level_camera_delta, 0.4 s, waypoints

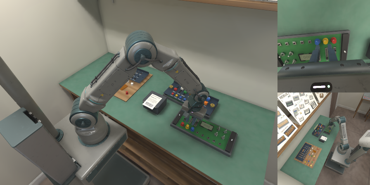R 238 728 512, 0 100 0, -80 0 60, 23. Base. Camera 820, -4 69 72, 100 6 0

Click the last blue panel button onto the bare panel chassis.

R395492596500500500501 B500500500
